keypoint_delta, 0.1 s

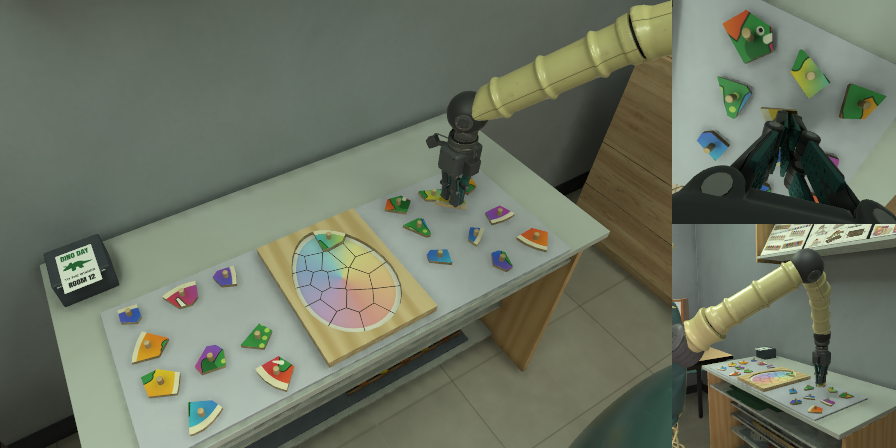R 260 862 922, 0 100 0, 83 0 56, 4. Camera 944, -1 72 69, 100 2 0

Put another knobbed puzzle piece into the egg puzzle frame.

R473490486508499498491499503
